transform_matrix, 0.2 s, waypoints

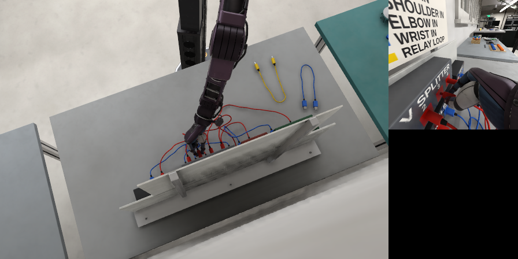R 17 -689 1007, 35 -57 -75, -85 -52 0, 2, tips 14 29 105, 13 49 106, 6 38 52, -8 36 47, -18 35 43. Base. Camera 54 -929 2058, -6 30 -95, 99 15 -2
matrix: 0.390 -0.853 0.346 0.017 -0.639 -0.522 -0.565 -0.689 0.663 -0.001 -0.749 1.007; gripper: 0.002; thumb: 0.014 0.029 0.105; index: 0.013 0.049 0.106; middle: 0.006 0.038 0.052; ring: -0.008 0.036 0.047; little: -0.018 0.035 0.043
base: 0.000 0.000 0.000

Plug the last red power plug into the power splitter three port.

matrix: 0.362 -0.875 0.322 0.021 -0.656 -0.484 -0.579 -0.693 0.662 -0.002 -0.749 1.007; gripper: 0.000; thumb: 0.015 0.043 0.100; index: 0.016 0.035 0.100
base: 0.000 0.001 0.001
